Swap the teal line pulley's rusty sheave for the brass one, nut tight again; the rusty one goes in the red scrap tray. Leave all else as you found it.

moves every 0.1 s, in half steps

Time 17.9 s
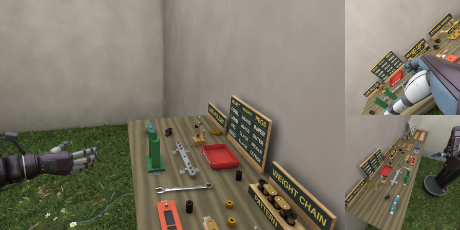C522 R430587401532509594594505467081t513490603i518589604m503590605r489590602l476588586e414544320

R497500501
R497498501
R499490502e500490500
R500480500e500480500
R500470500e500470500
R497464501e500462500
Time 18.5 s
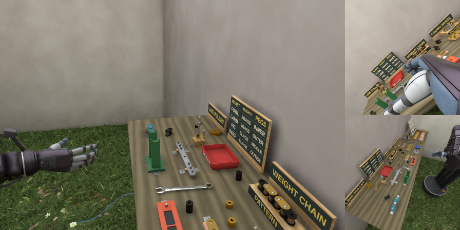C522 R430583400532509594594505467081t513490603i518589604m503590605r489590602l476588586e414541319

R497454501e501456498
R497444501e502452494
R497442501e502452492
R499448502e501454496
R499454502e500454500
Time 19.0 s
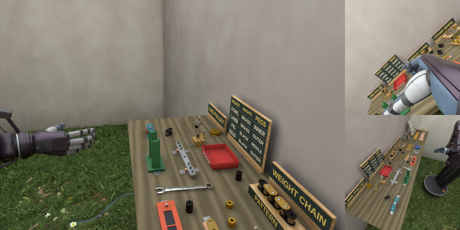C522 R430571401532509594594505467081t513490603i518589604m503590605r489590602l476588586e414530318

R499456502e500454500
R497456501e499454502
R497456501e500454500
R498456499e499454502
R499454502e500452500
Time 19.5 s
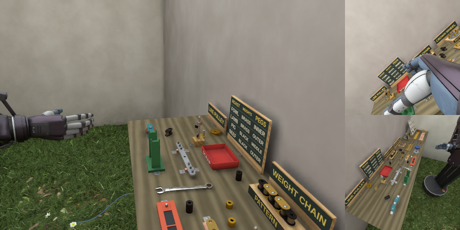C522 R430560401532509594594505467081t513490603i518589604m503590605r489590602l476588586e414519319

R499452502e500452500
R497452501e500454500
R497456501e500454500
R497454501e500454500
R499456502e499454502
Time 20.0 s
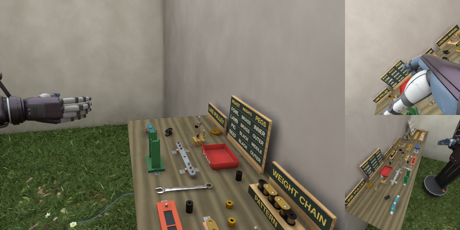C522 R430548401532509594594505467081t513490603i518589604m503590605r489590602l476588586e414508319

R499454502e500454500
R498454499e500454500
R497452501e501454498
R497454501e500454500
R499456502e500454500
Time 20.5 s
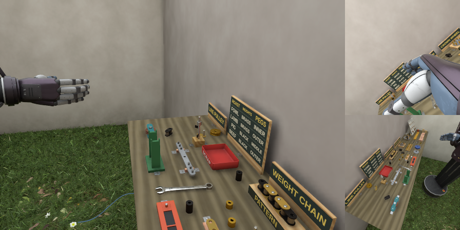C522 R430537401532509594594505467081t513490603i518589604m503590605r489590602l476588586e414496318

R499456502e500454500
R497454501e500454500
R497454501e500454500
R497454501e500454500
R499456502e499454502
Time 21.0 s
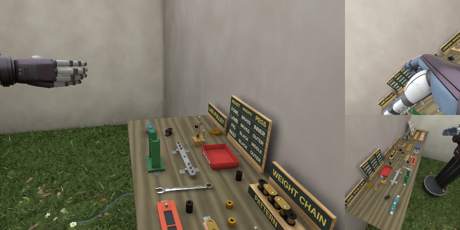C522 R430526401532509594594505467081t513490603i518589604m503590605r489590602l476588586e414485318

R499462502e500454506
R497470501e499458510
R497480501e500472506
Re499488502
hold
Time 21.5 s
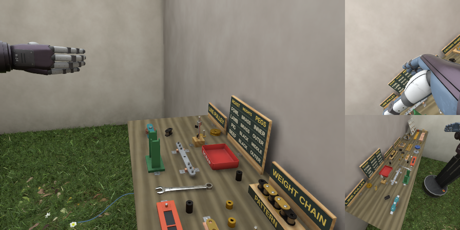C522 R430520401532509594594505467081t513490603i518589604m503590605r489590602l476588586e414477320

hold
B501501500
B503504499
B508508498
B512513496
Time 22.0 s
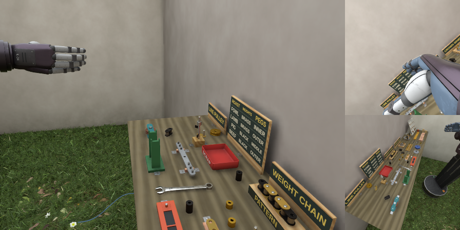C522 R430519402532508594594505467081t513490603i518589604m503590605r489590602l476588586e414477322

B517517495
B521522494
B526526493
B529530491
B533534490
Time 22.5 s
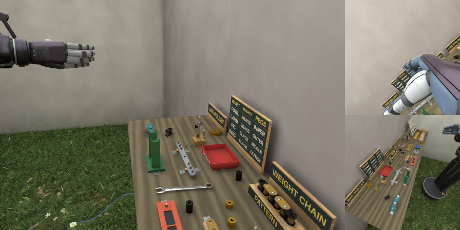C522 R431520419535509593593505465081t513490603i518589604m503590605r489590602l476588586e413477337

B537538489
B540542488
B542544487
B545547487
B548548486
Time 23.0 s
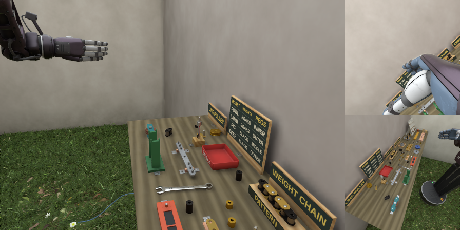C522 R433520447539509592592505461081t513490603i518589604m503590605r489590602l476588586e411477364

B550551485
B551552485
B552554485
B553554484
B554555484
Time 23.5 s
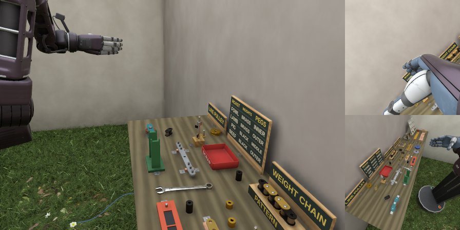C522 R438520481544509589589505455081t513490603i518589604m503590605r489590602l476588586e412477399

B555555484
B554555484
B554555484
B552554485
B550552486
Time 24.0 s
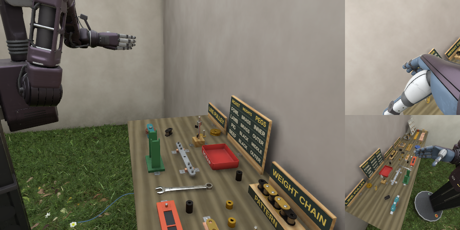C522 R446520516549509587587505450081t513490603i518589604m503590605r489590602l476588586e414477436

B549550486
B547547486
B544545486
B541543488
B538540489
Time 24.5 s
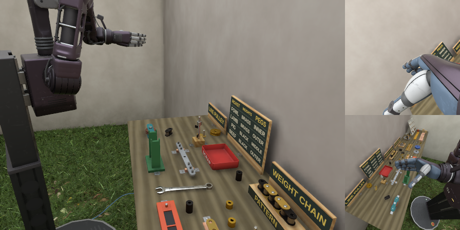C522 R453520544553509584584505446081t513490603i518589604m503590605r489590602l476588586e418477467

B534535490
B531532490
B527528492
B523524493
B519519495
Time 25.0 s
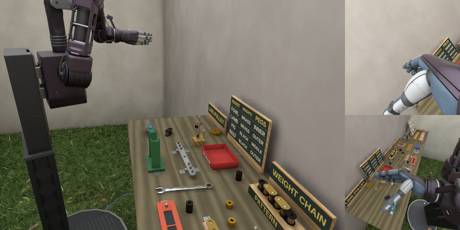C522 R458520562556509583583505444081t513490603i518589604m503590605r489590602l476588586e421477487

B515515496
B510510497
B505505498
hold
hold
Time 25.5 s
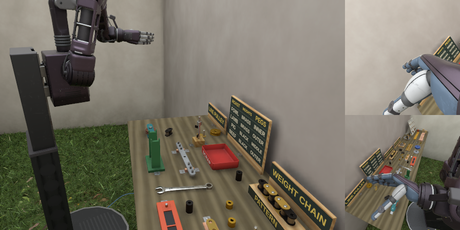C522 R460520566556509582582505443081t513490603i518589604m503590605r489590602l476588586e423477493

hold
hold
hold
hold
R503504499501502504500
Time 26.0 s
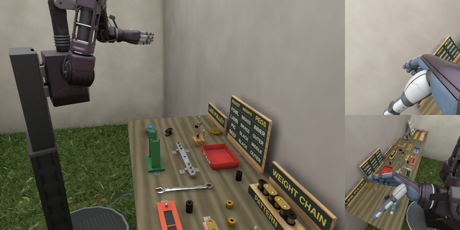C522 R460520566556509582582505443081t513490603i518589604m503590605r489590602l476588586e423477492

R511514491504504514500
R527528481510508528500
R541548469515514545500
R551568459519518560500
R552588449522524574500
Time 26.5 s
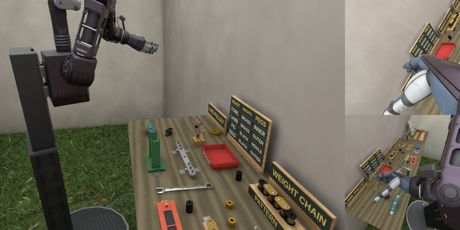C522 R468531559560520578569538438081t513490603i518589604m503590605r489590602l476588586e433480487

R546606441529530587500
R535622436532538598500
R521632435536544606500
R504634436536550610500
R484630438537556615500
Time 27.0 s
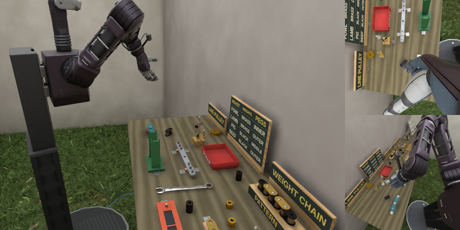C522 R474562543555550567490584446081t513490603i518589604m503590605r489590602l476588586e458499469

R470616444536560612500
R461600450534564610500
R458584455532566605500
R460570462527566599500
R464554468525562588500
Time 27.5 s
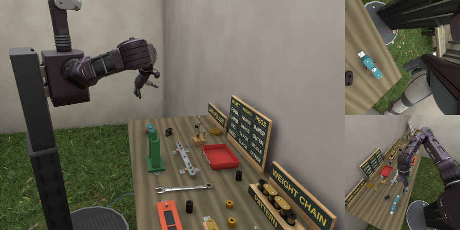C522 R465585531533573559410544496081t513490603i518589604m503590605r489590602l476588586e466527446

R471540472519556578500
R478530476515548564500
R487522481511540552500
R492514487507528536500
R495508494506518521500
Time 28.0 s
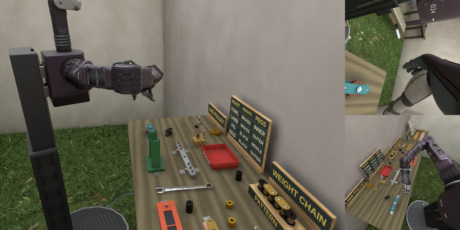C522 R461591526519579559405498532081t513490603i518589604m503590605r489590602l476588586e461544433

R496504499
R497500501499502502500
hold
hold
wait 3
R497500503
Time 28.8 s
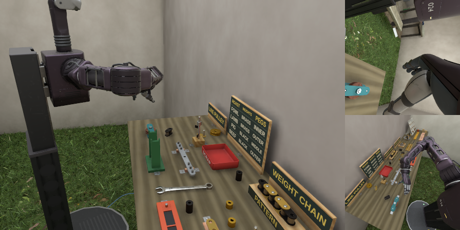C522 R461591526518579559406497534081t513490603i518589604m503590605r489590602l476588586e460545432

hold
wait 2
Rm500499500
Ri498500500m500487500r500493501l500499501
Ri497500500m500460488r500468497l501483506
Ri496500500m501453471r501447476l505456499
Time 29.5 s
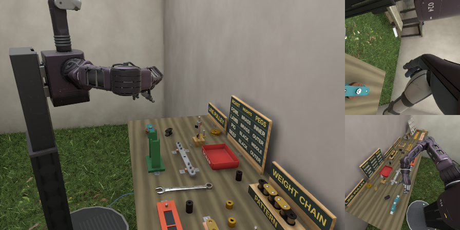C522 R461591526518579559406497534074t513490603i516589604m503563601r489571602l477579590e460545432

Ri497500500m502463460r502453458l506447476
Ri498500500m502483468r502475460l504463460
Rr500495476
Rr500499493l500500484
Rr500500495l500501495
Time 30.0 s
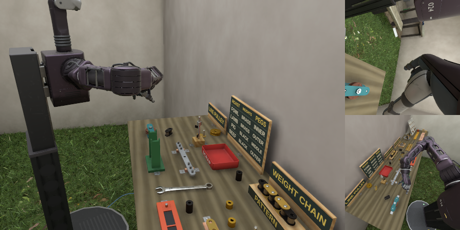C522 R461591526518579559406497534061t513489603i513589604m505537563r491533559l482533552e460545432

R500506506497500501500t500508501i499492501m500500499
R501516515493500502500t500512497i500488497e517498518
R505536529484498505500t500512495i500489495e539492548
R511554545475498507500t500512488i500488486e557490577
R515570559466498508500t500511488i500490489e569486606
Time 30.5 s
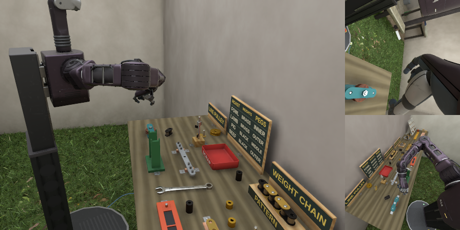C522 R462599531515586549406497533036t513506597i513571596m505537562r491534556l482533551e467543440

R516578568463498509500t501512492i501490493
R516584568461496511500t501511496i501490498
R515584566461496511500i501495500
R513580559461498511500t500503500i500495500
R511570550463498509500i501496500
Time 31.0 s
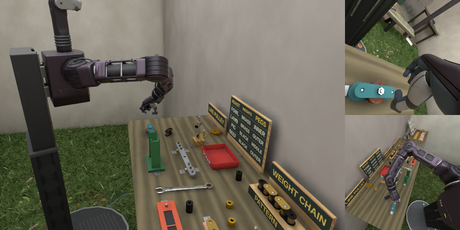C522 R466620546505598518405499531018t514518591i514561592m505537562r491534556l482533551e480544473

R507566538470498507500
R504564528477498505500t500501500
R501562517482500503500t501504500i500499500
R501552509487500502500t500504498i500495498m500500499r500500499l501500499
R499534504491500501500t500503500i499500500m499500500r501500500
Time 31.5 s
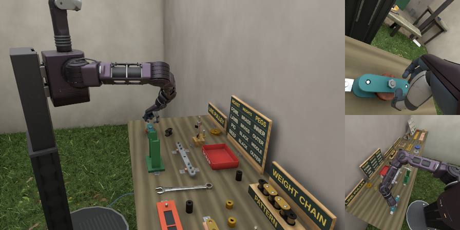C522 R467634550500600501405500530013t514521590i515556591m505537562r492534555l482533550e482553491

R497516501t500503499i500496499m500500499r500500499
Rt500500501i499502501m500500501r500500501
Ri500501500
R498498499t500499500
Ri500501500
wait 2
R496498499
hold
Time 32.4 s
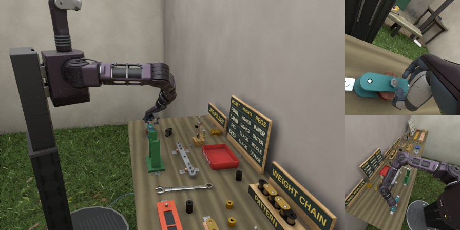C522 R467635550500600500405500530013t514522590i514557591m505537563r492534556l482533550e481554493

hold
hold
R492510498
R487520494
R487526494
R490524497
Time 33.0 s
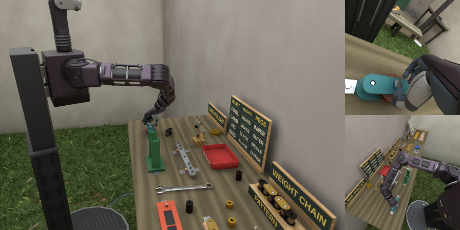C522 R465638549500600500405500530013t514522590i514557591m505537563r492534556l482533550e481556492

R496522499
R496520499
R497512501
hold
hold
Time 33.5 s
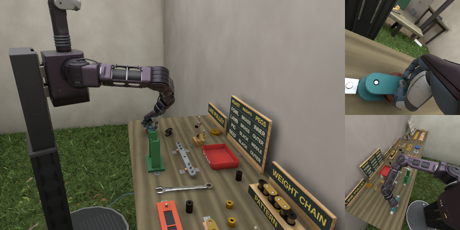C522 R465641549500600500405500530012t514522590i515557590m505537563r492534556l482533550e481558493

R499500502t500504501i500496502
R497494501500502500500i500496501
R499494502t500502501
R497496501500498500500t500499500i500495500
R497496501500492500500i500495500
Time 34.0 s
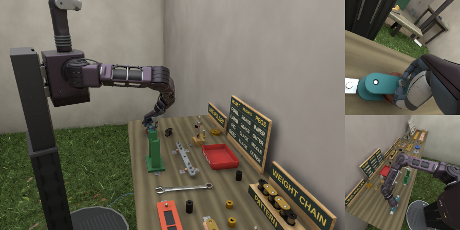C522 R465641549500600500405500530009t514522591i515552592m505537563r492534556l482533550e481558493

R496498501498486499500
R497498501498482499500t501505498i501496498m500500499r500500499
R497500501501476498500t502515494i503489493m500500498r500500498l500500499
R498500499501470498500t503523488i504482487m500500497r500500497l500500498
R496500499500466500500t503524486i504480484
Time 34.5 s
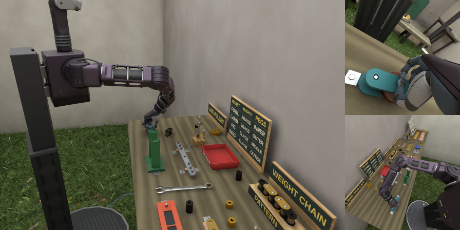C522 R465641549500600500401500511006t514525590i518549591m505537560r492534554l482533548e481558496

R496498499500458500500t504524486i501479484m500500497r500500497l500500498
R496498501500450500500m500500497l501500498
R495500503500436500500i505478482r500500498
R495500503500424500500m500500497r500500498l500500498
R496500501500406500500e479494573
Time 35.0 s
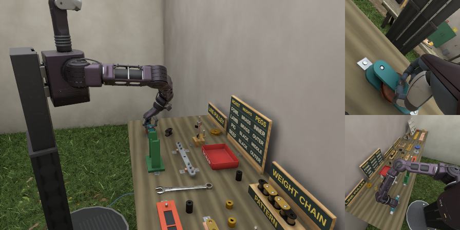C522 R465640549500600501408500461006t515525591i515550592m505537556r492533551l482533546e479559506

R494500500498394499500e471476583
R496500501498388499500t503523486i505478483m500500498r500500498l500501498
R496500501500384500500e469472570
R496500501500386500500
R496500501500384500500t502522486m500501498r500501499l500501499
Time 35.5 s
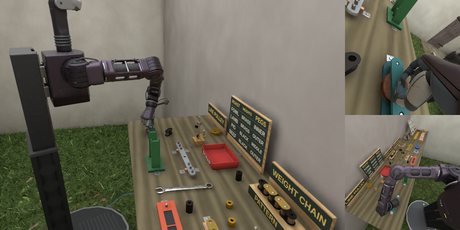C522 R465640548500600500476500403006t515525591i515550592m505537554r492533548l482534544e472553523

R496500501498386499500
R496500501500384500500i505479484e480468531
R496500501500384500500t502521487r499501499
R497500501500384500500
R496500501500384500500
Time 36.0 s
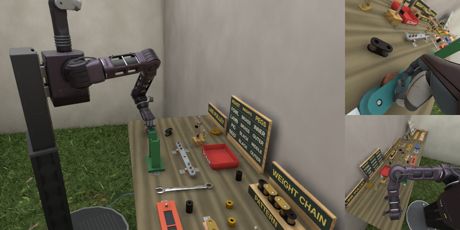C522 R466640548500600500565500424006t515525591i515550592m505538553r491535547l482535543e468546529

R495500503500384500500r500501499
R495502503498384499500e516490476
R495502503497384501500e537510444
R495502503499386502500e550524417
R495500503500392500500t501516491i504484489e543514417
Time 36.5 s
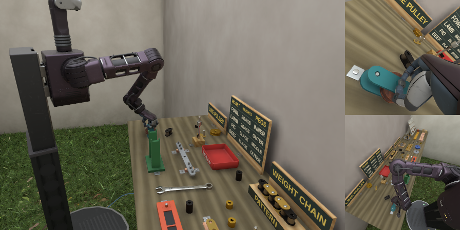C522 R466640548500600500600500509006t515525591i515550592m505538553r491536547l482535543e473544521

R493500502500428500500t500506497i501494497
R493500502500470500500t500499500i500501500
Rt500496500i500503500
Rt500494501i499505500
Rt499493501i499508499m500499504r500499503l501498502
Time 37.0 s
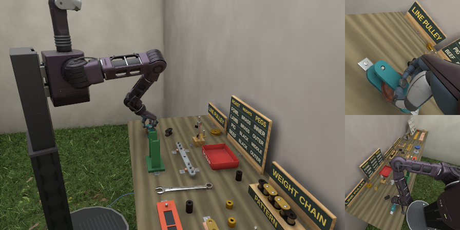C522 R466640549500600500595500530013t515521591i514555592m505538553r492536547l482535543e476545514

Rt499497500m500500505l501498503
R498500499t500500499i500503499m500500505r500499506l500499504
Rt500502499m500500505l500499503
R497500501500504500500i500499500m500500504
R497500501500524500500i500499500m500499504r500500502l500500501
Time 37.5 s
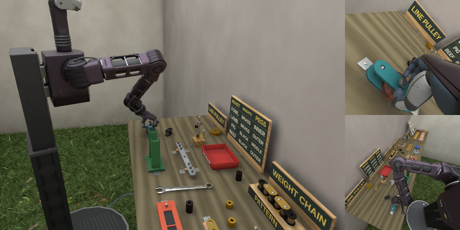C522 R466640548500600500596500528015t514520591i514559591m505537560r492534553l482533547e476545514

R497500501500550500500r500500502l500500501
R498500499500578500500l500500501
R498500499500600500500l500500501e483516539
R496498499500612500500r500500501l501500501e476506549
R495498503500616500500l501500501e473498550
